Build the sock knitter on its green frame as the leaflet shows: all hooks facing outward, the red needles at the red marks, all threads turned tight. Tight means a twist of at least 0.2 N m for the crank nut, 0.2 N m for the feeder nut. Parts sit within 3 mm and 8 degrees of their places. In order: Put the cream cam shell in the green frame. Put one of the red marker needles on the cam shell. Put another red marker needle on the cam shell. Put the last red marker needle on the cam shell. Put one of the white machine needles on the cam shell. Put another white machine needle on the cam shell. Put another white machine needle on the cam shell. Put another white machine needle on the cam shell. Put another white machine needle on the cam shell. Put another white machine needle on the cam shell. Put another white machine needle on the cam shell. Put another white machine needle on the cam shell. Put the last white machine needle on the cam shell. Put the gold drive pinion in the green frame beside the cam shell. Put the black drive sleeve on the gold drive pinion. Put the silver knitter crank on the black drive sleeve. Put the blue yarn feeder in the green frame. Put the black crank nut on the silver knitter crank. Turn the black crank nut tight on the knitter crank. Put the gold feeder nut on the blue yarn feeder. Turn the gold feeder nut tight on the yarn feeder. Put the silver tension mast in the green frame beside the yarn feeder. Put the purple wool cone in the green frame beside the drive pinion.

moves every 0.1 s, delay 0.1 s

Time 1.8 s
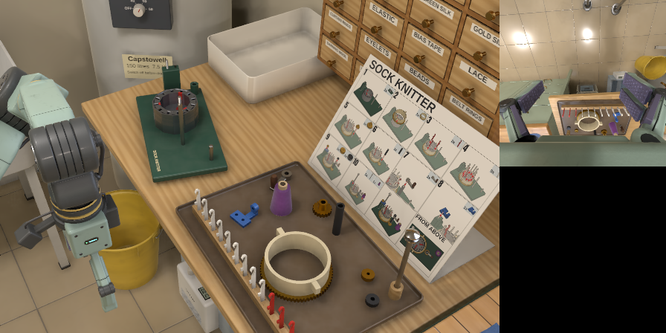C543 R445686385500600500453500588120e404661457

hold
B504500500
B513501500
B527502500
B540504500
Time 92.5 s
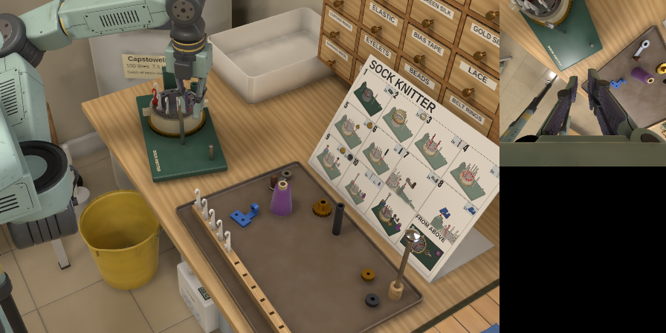C543 R471702506499600501596501473017e384665507

R518516445499521499500
R518516447499521499500
R519516446499521500500
R519517444499522500500
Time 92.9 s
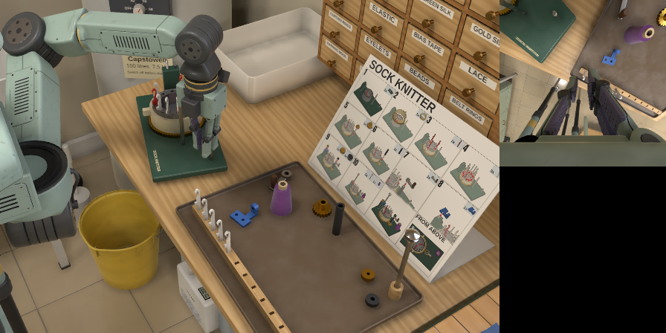C543 R480709480499600501581501442017e398665511

R518517446499521500500e543504505
R517517448498520499500
R517518451498519499500
R514520459499516499500
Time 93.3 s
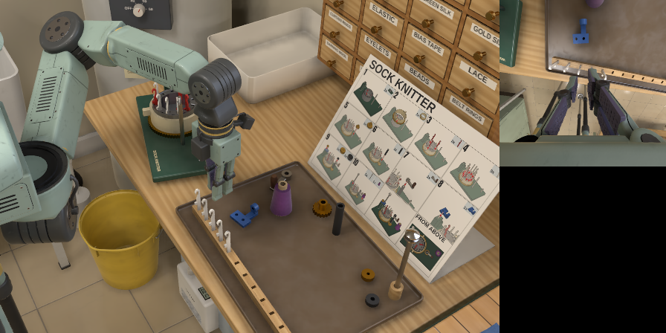C543 R488717457500600501560501420017e417666512

R511523469499512500500
R506520483499507500500
R503514493
R501507498
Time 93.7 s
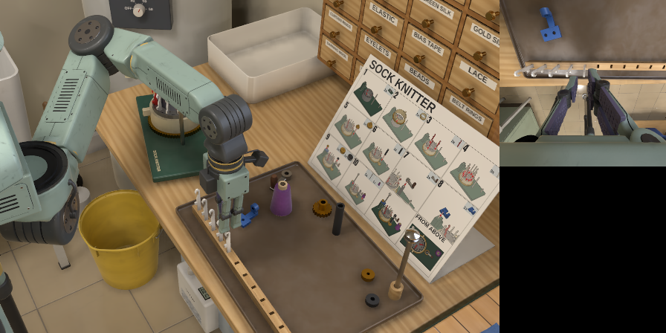C543 R491725448500600500550500414017e427668511

hold
R500500500
hold
R500501500
R500504500
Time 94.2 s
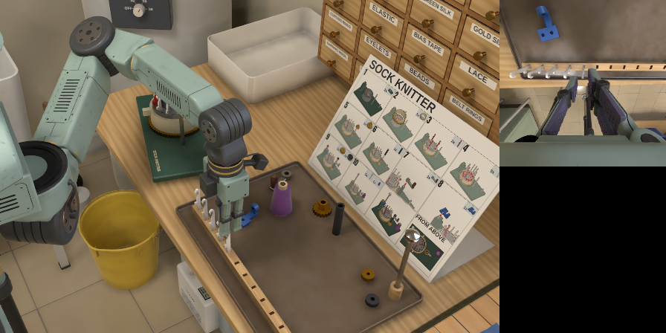C543 R491726448500600500550500414017e426668512

R500508500
R500513500
R500516500
R500514500
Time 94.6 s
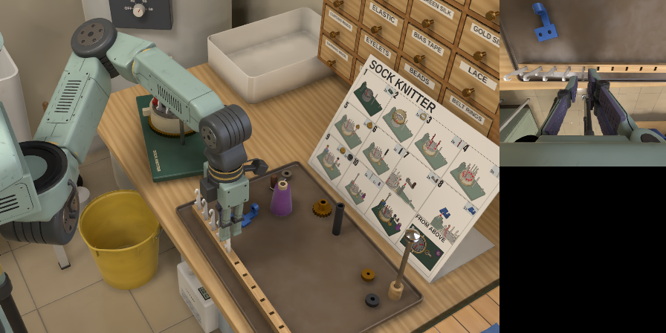C543 R491731448500600500550500414017e427670512

R500508500
R500503500
R500501500
hold
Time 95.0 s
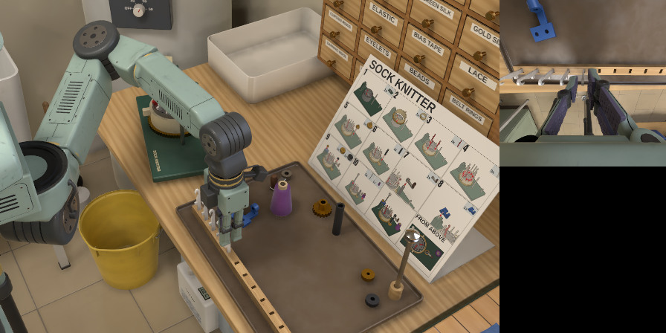C543 R491733448500600500550500414017e427671512

R500500500500500500483
hold
hold
hold
hold
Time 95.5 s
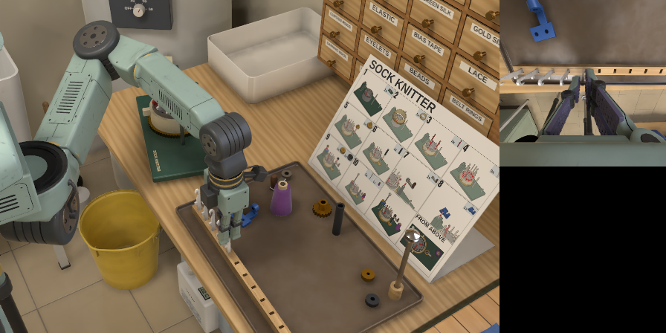C543 R491733448500600500550500414004e427671512

hold
hold
hold
hold
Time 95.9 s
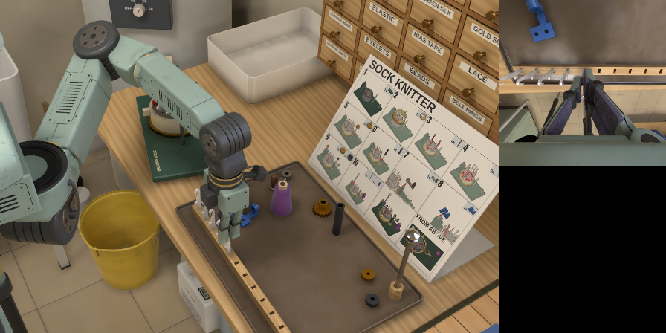C543 R491733448500600500550500414003e427671512

hold
R500491500
R500480500
R499465501e496489497
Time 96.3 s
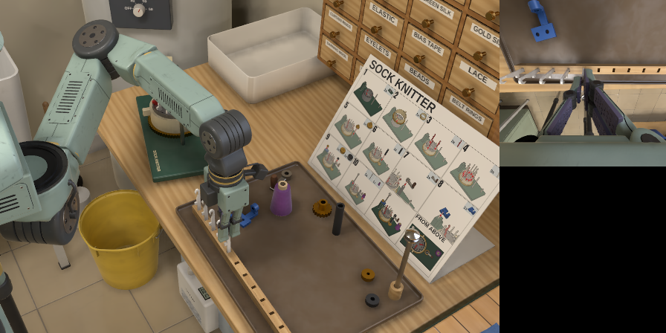C543 R491729448500600500550500414003e427669512

R498454504500501500500
R495448510500504500500
R490448517500506501500
R484454528500510501500
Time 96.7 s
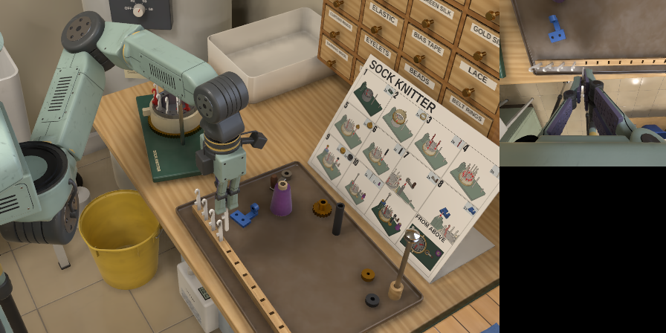C543 R489708452501600500546499411003e421664511

R479464539501513501500
R474476547500516501500e455505504
R471486551500517501500e445499498
R470492554501518500500e442498493
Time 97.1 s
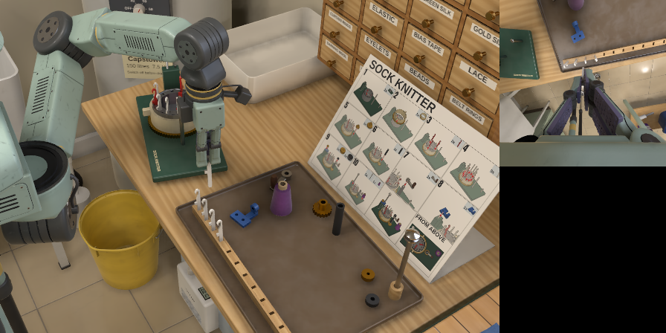C543 R478696471500600499525499403003e402665511

R471497555501519500500e447500490
R471499558501519501500e451500488
R473500557501519501500e459499487
R475500559501519500500e465497486
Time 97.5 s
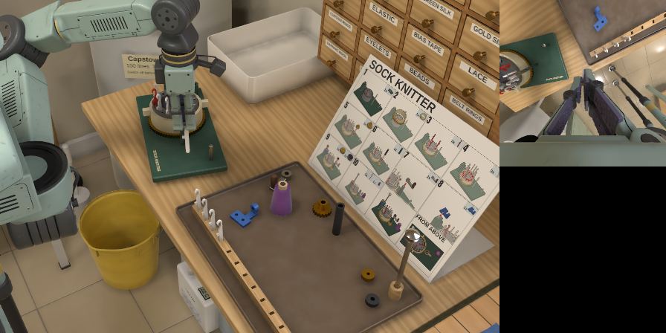C543 R466695495500600500497500400003e382666507

R478501558501519500500e474497488
R479501561501520500500e482500492
R481501561501519500500e490499495
R484500561501519500500e497498498
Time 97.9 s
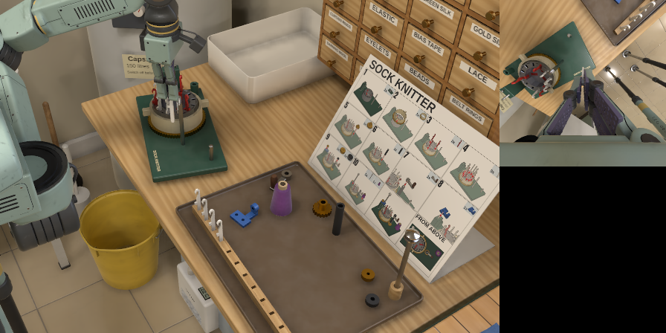C543 R457696520501600499470499405003e373665503

R485500563502519500500e504503503
R487502562502519500500e508499503
R489505560501518501500e512497504
R490510556502517500500e513504508
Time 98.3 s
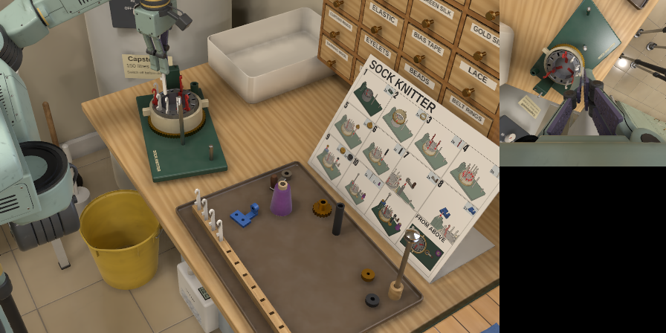C543 R450696546500600499445499417003e376665504

R491518552502516500500
R493527541501513500500
R496532528501509500500
R498529515
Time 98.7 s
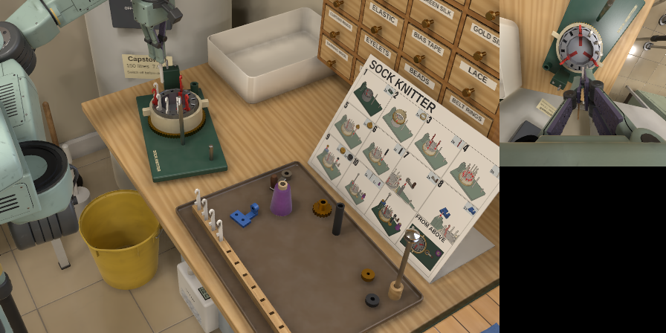C543 R447706563501600499430500429003e380671508

R500521506
R501511501501500500500
hold
hold
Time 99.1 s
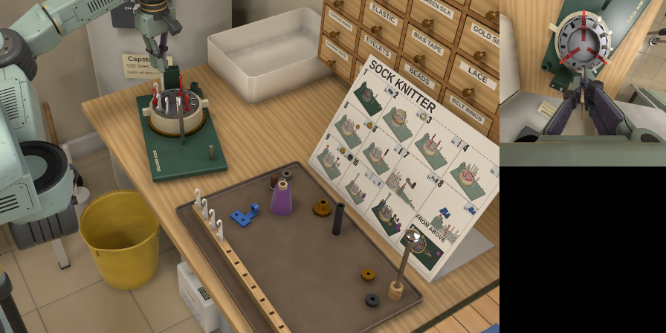C543 R447712565500600501429501429003e379674509

hold
R500502500
R500504500
R500508500
R500513500
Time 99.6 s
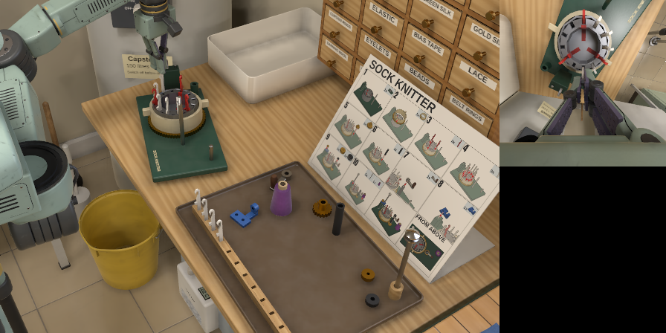C543 R447713565500600501429501429003e379675509

R500519500
R500521500
R500517500
R500511500
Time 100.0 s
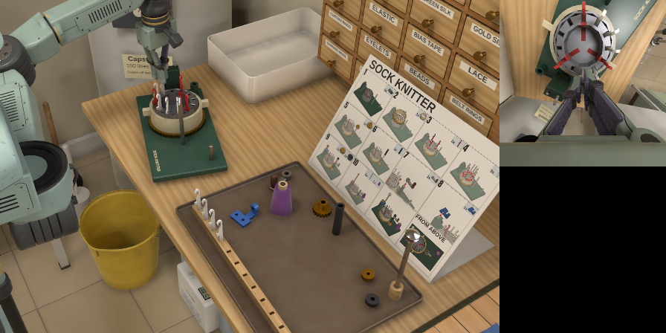C543 R446721565500600500429501429003e377679510

hold
hold
R500501500500500500510
R500501500500500500506
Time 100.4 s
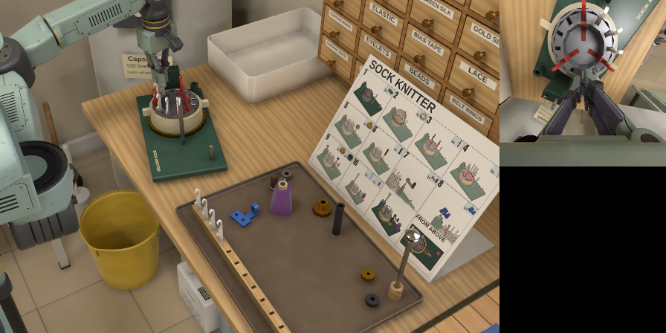C543 R446722565500600501429501429005e377680510

hold
hold
hold
hold
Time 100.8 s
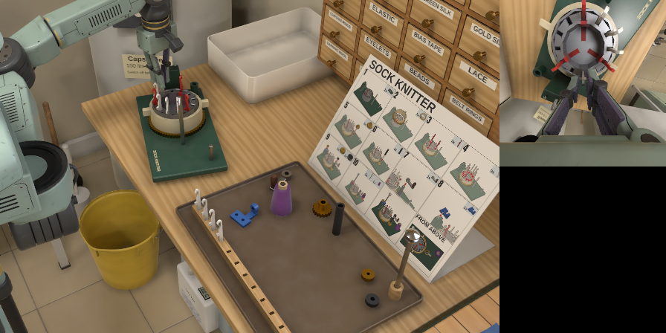C543 R446723565500600501429501429012e377680510

R500492500
R500482499
R502470494500498500500
R505462486500495500500
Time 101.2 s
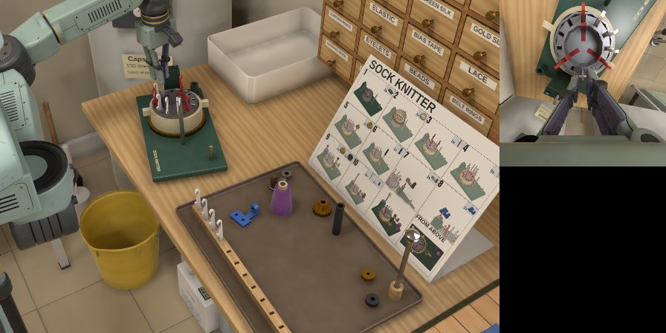C543 R447716564500600501430501429012e378676509

R510463474500491500500
R513471464500488500505
R516481454500484500500
R519490448499482500500
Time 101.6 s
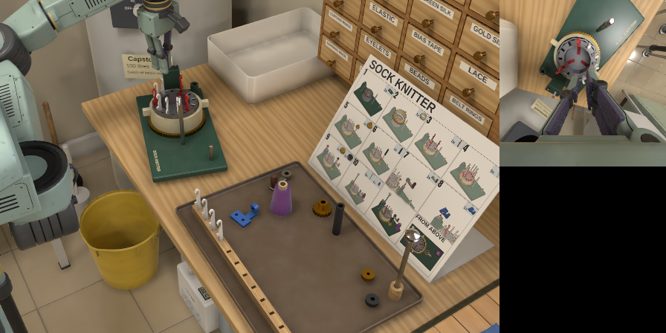C543 R452703549500600501444501417015e377668506

R520498446499481500500
R521503444499481500500
R520505443499481500500
R521506442499480500500e505498501
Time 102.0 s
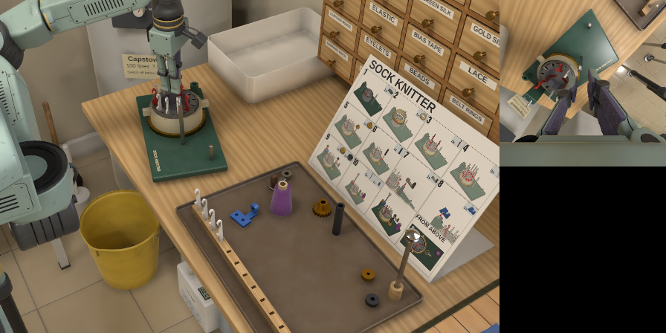C543 R460703529500600501465501406017e376664504

R521506443499480499500e509500504
R521507443498480499500e514502507
R521506444499481499500e518500507
R521506443499481499500e522495505
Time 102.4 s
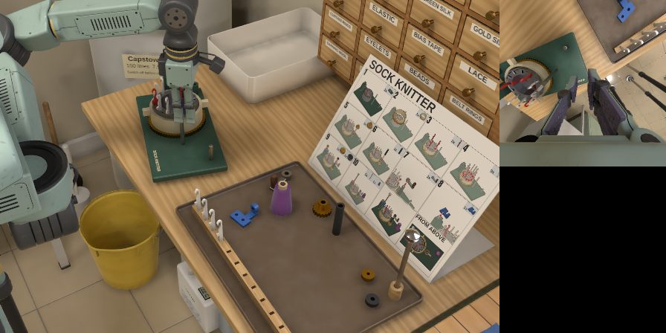C543 R470705502500600501497501400017e381662505

R521506443499480500500e528496507
R521506443498480500500e532494507
R521508444498481499500e537501509
R520510446499482499500e543508511
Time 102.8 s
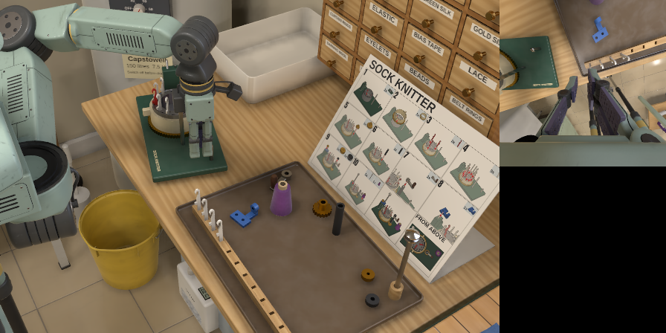C543 R479708478500600501526501403017e395660508

R518516449499483500500e544506508
R516521455499485500500e543509507
R512527467499488499500e533511505
R509532476499492499500e523509503
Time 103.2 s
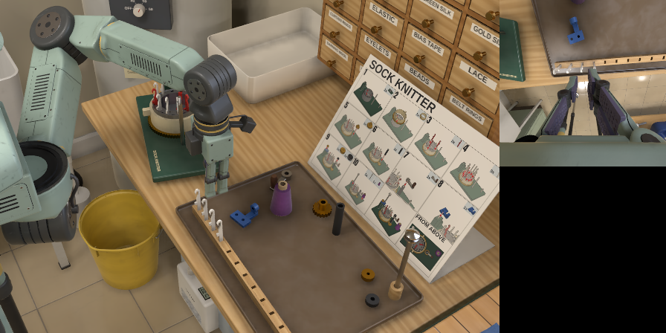C543 R485717459500600501546501411017e412663511

R505528487499496500500e513506502
R502519495
R500509499500499499500
R500503500
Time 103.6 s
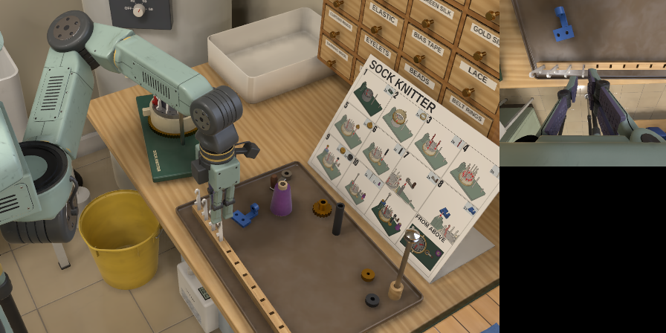C543 R487725456500600500550500413017e416665512

hold
hold
R500504500
R500509500
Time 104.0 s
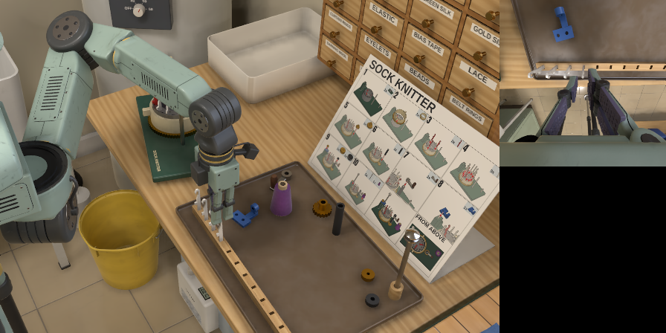C543 R487726456501600500550500414017e416665512

R500514500
R501516500
R501514500
R500508500
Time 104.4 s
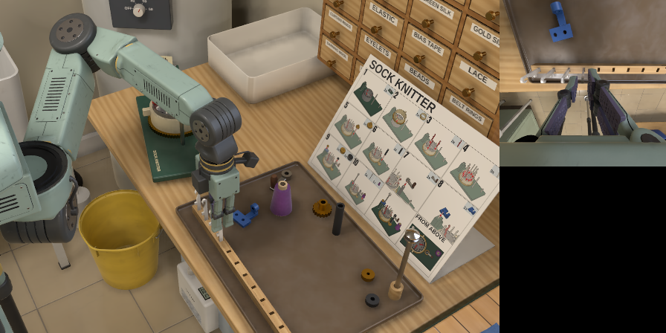C543 R487732456500600500550500413017e417667513

hold
hold
R500500500500500500483
hold
hold
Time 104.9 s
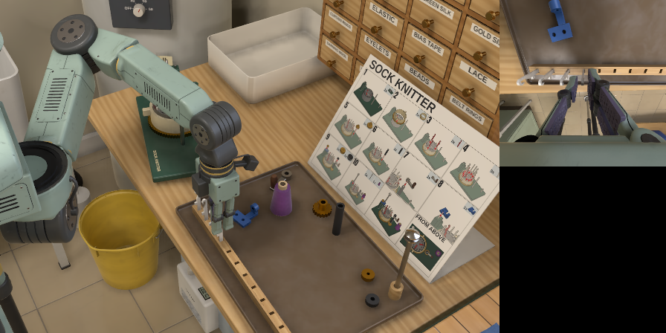C543 R487733456500600500550500414016e417668513

hold
hold
hold
hold
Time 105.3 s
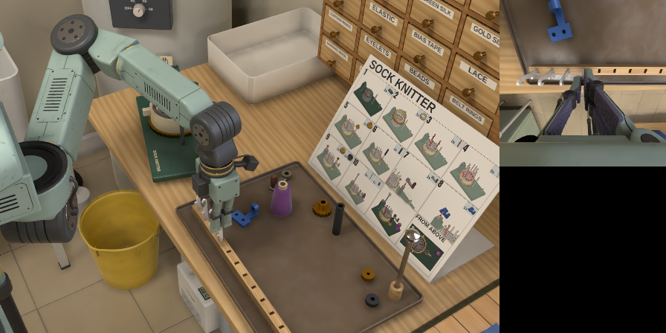C543 R487733456500600500550500413003e417668513

hold
hold
hold
R500491500
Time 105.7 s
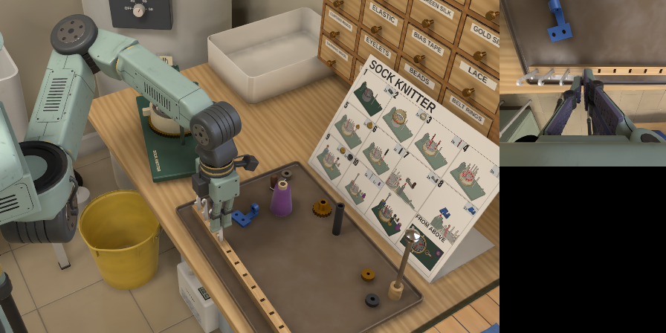C543 R487733456500600500550500413003e417668513

R500480501
R500465503500501500500
R500453507500503501500
R499450517500507501500
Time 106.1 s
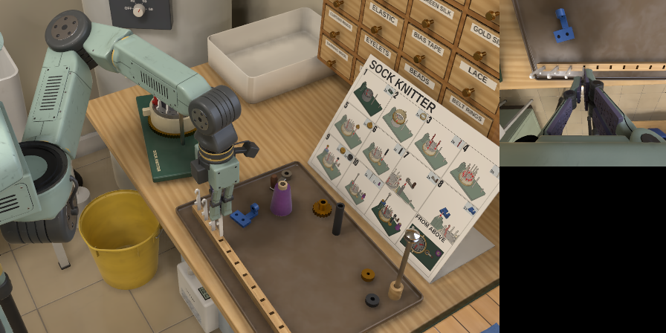C543 R487719457501600500548500412003e414663511

R499454528500512501500e488501501
R498463543500518500500
R498473554500523500500
R497484560500526501500e480511504
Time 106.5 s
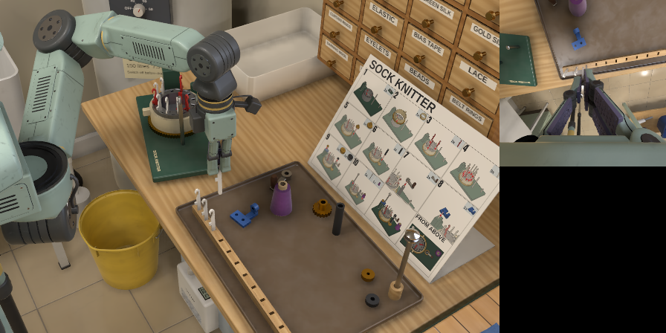C543 R486703474501600499525499403003e408667512

R496491563501528501500e476498498
R494495563502528500500e477498497
R492496564502528500500e478497496
R488497565501529500500e482502498
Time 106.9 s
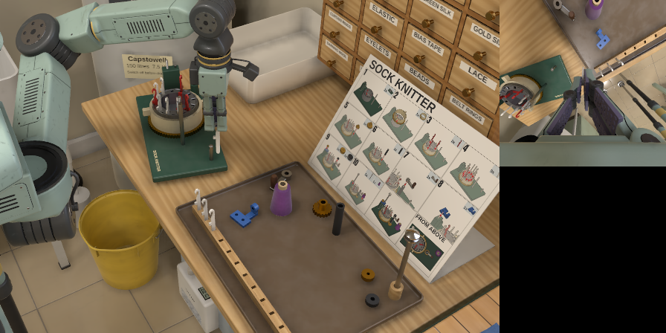C543 R483699500500600499484500401003e398667512

R485497564501529500500e483498496
R481498563501529500500e484500497
R478498561501529500500e485495495
R474498561501530500500e487499497
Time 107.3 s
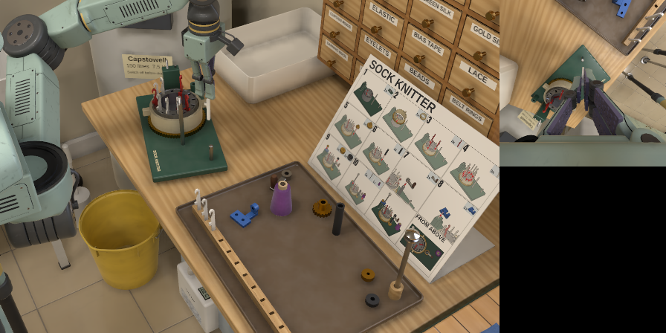C543 R476698526500600499445499417003e392666510

R471497560501529500500e491503499
R469499558501528500500e491498497
R468501556502528500500e493498497
R469506552502526500500
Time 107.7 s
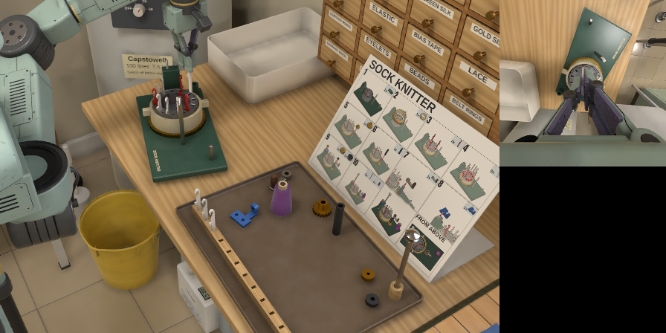C543 R463697551501600499416500446003e388666509

R471515548501524500500
R477525538501519501500e497512504
R485531525501513501500e493506500
R491529515501508500500e493504500
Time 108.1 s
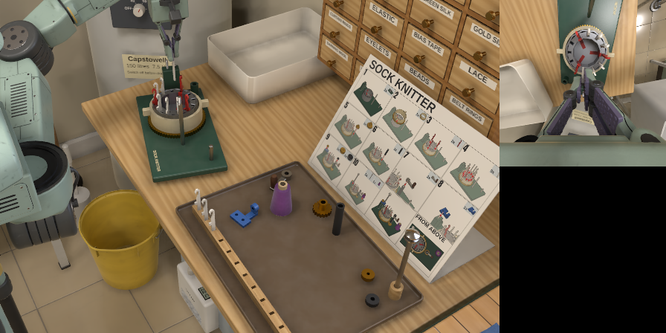C543 R453706566500600499404500472003e387671511

R496521507501503500500
R498511502
hold
R500501500
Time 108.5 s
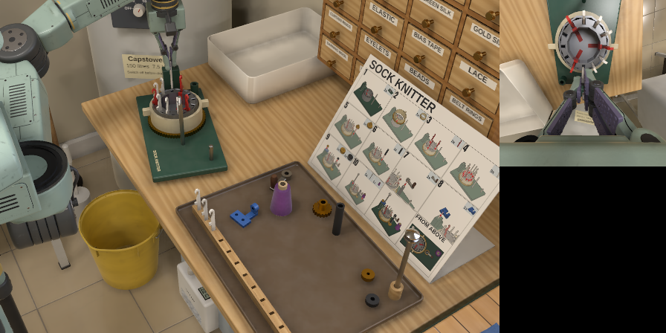C543 R452712568500600500403500474003e386672511

hold
hold
R500501500
R499504500
R499509500
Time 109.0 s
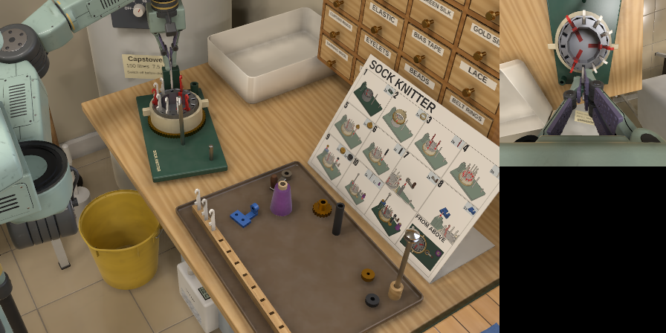C543 R452712568500600500403501474003e385673511

R500513500
R500518500
R500521500
R500518500
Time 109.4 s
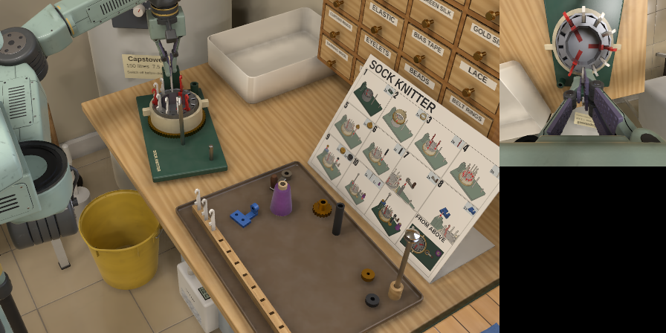C543 R452718568500600500403500474003e384676511

R500510500
R500504500
hold
hold
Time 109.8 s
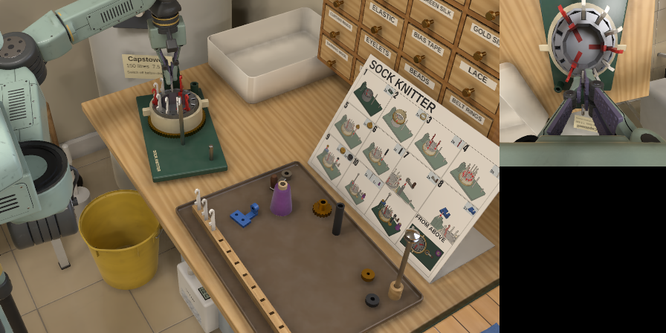C543 R452722568500600500403501474003e383678511

R500501500500500500510
R500501500500500500506
hold
hold
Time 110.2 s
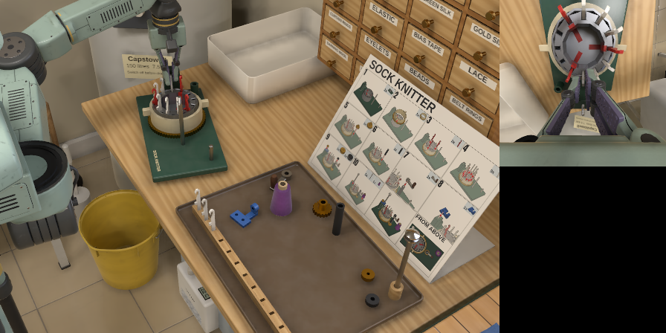C543 R452723568500600500403501474012e383678511

hold
hold
R500492500
R501482498500499500500
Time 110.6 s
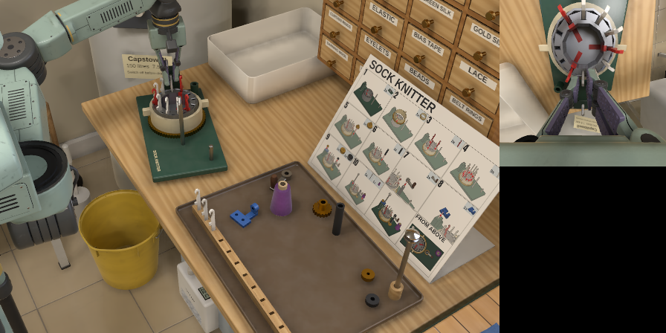C543 R452722568500600500403501474012e383677511

R503469492500496499500
R504462484500493500500
R507463472500486500500
R512470459500480500505
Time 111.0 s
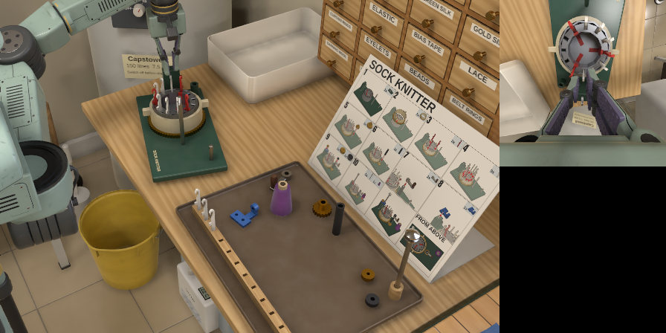C543 R453709563501600501406501466012e383669509

R514483450500475500500
R516492445499472500500
R517500441498470500500e492492493
R517504439498470500500e496498497
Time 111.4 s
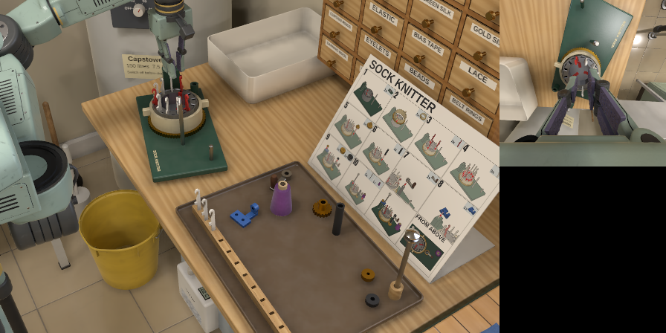C543 R460702542501600502425501434017e379663505

R517506441499470500500e499501500
R517506440499470500500e502502502
R517507440499470500500e507502504
R517507440498470499500e512501505
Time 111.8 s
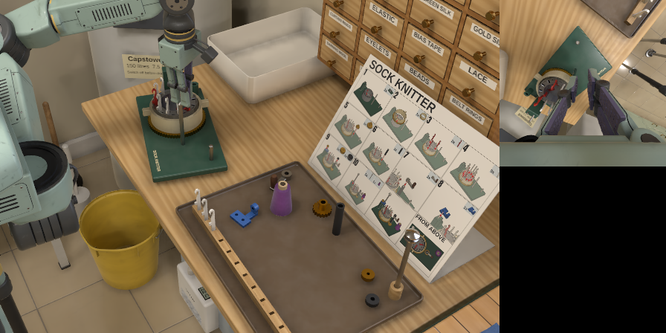C543 R467704516500600502460501408017e380663505

R518507438498469499500e516498505
R518507438499469500500e521495505
R517508441499470500500e525493504
R517510441499471499500e530497506
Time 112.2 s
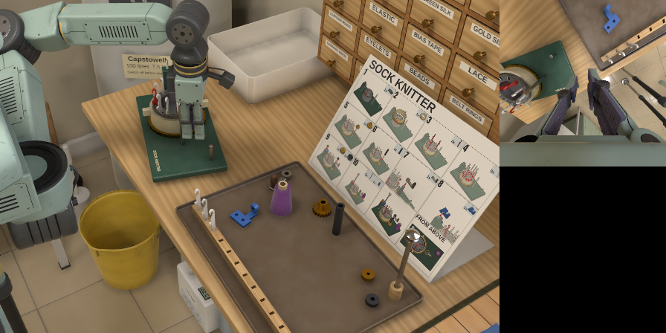C543 R474707490500600501504501400017e389660507

R516515445499473499500e534505510
R514522451498476500500e536511512
R511529463498481500500e531515511
R508532474499487499500e522513507
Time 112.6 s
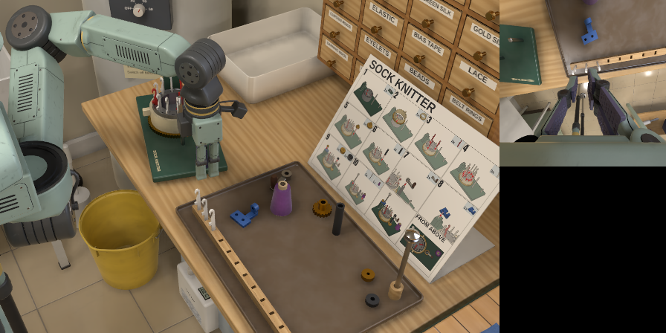C543 R481715469499600501541501409017e403663511

R504529485499493499500
R502520494499497500500
R501510498
R500503500500500499500
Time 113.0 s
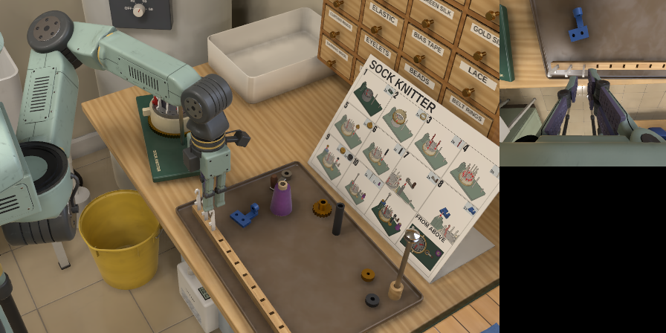C543 R483725463499600500550500413017e407666512

hold
hold
R500504500
R501509499
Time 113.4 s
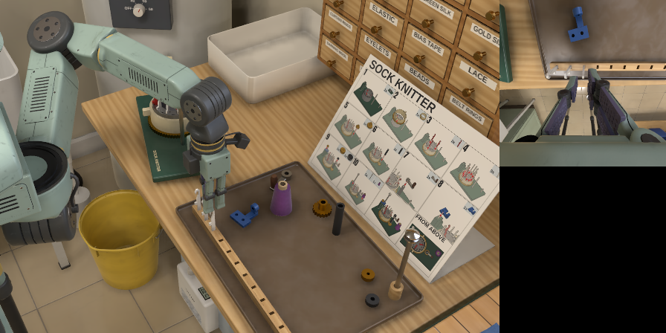C543 R482726463500600500550500413017e406666512

R501514499
R500516500
R500513500
R500507500
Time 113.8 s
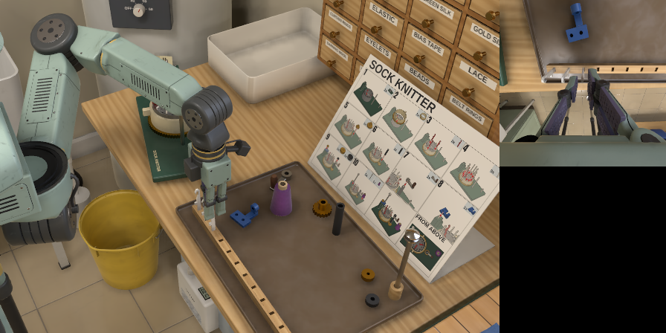C543 R483732463500600500550500413017e407668513

R500503500
hold
hold
R500500500500500500483
hold
